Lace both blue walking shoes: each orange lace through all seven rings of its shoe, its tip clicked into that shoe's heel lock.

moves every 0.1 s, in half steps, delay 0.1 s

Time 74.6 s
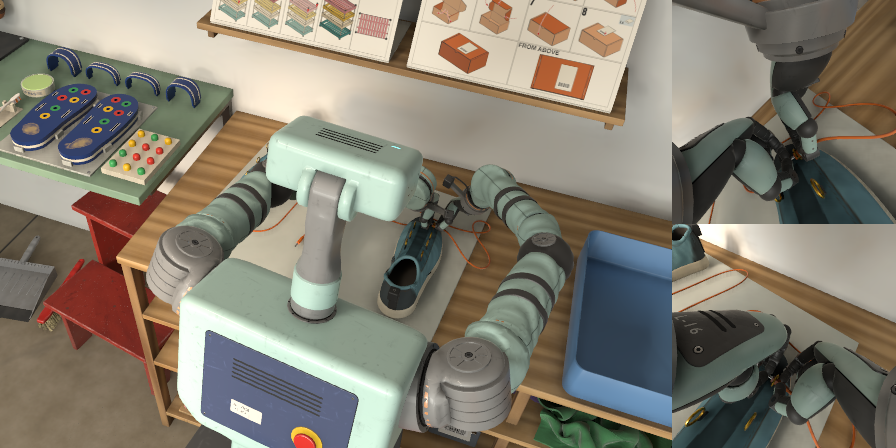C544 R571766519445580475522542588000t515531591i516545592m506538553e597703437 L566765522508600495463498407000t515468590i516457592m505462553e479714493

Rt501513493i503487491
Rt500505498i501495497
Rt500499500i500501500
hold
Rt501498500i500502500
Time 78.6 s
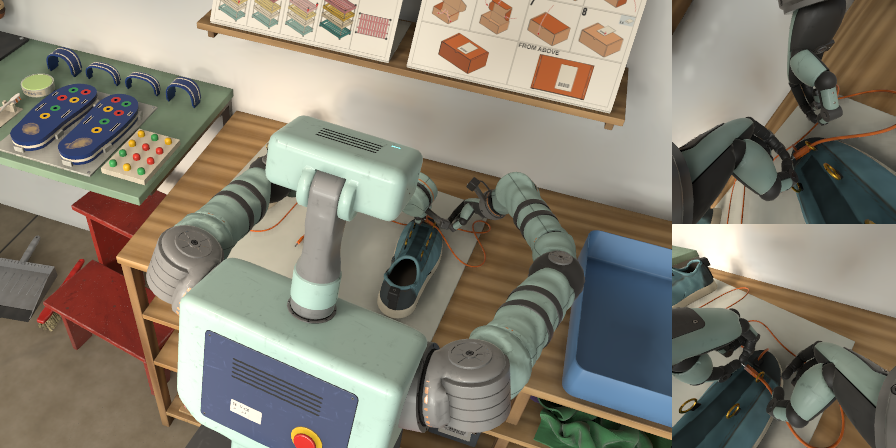C544 R577764519433572481516539591006t514526591i515552591m506537562e602709433 L562762524497599513458511410000t515468590i516457592m505462553e478712494

hold
R485492499505506497500 L498496498
R472490504509512494500
R468490505511514493500
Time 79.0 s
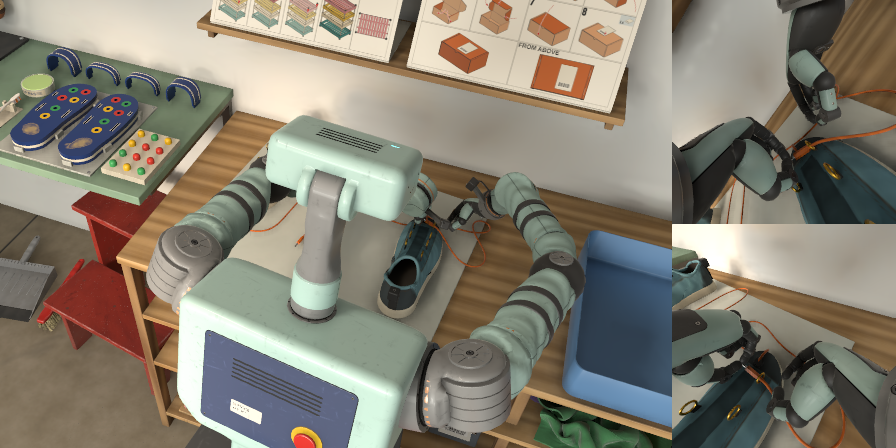C544 R575763519433573483518538591006t514526591i515552591m506537562e603708432 L562762524497599513458511410000t515468590i516457592m505462553e478712494

R468492503511512495500
R476496501507508496500
R482502500
R485504499
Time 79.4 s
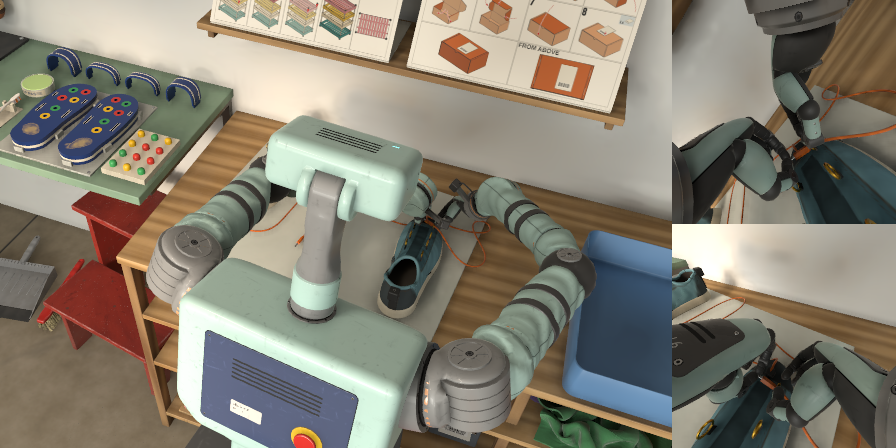C544 R569763521435576494527531591006t514526591i515552591m506537562e605704431 L562762524497599513458511410000t515468590i516457592m505462553e478712494

R487506499502500500500
R487506499
R489504496
R493500495
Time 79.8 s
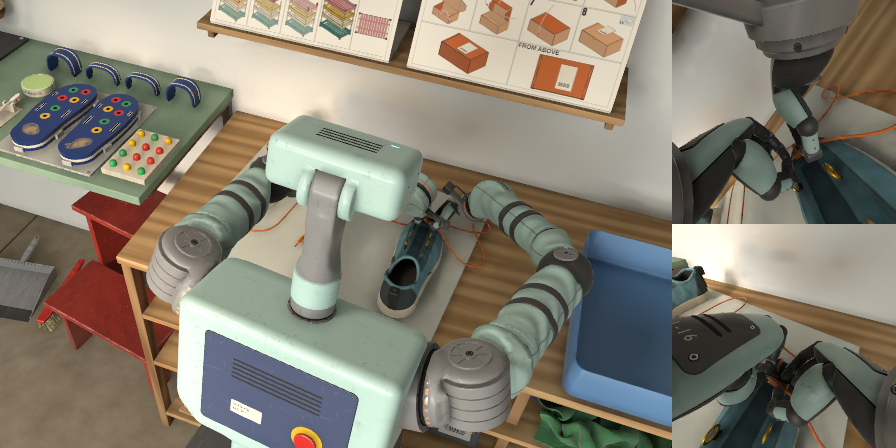C544 R567765521436576495527529592006t514526591i515552591m506537562e604705432 L562762524497599513458511410000t515468590i516457592m505462553e478712494

hold
hold
Rt500503499i500498500
Rt500505499i500495500
hold
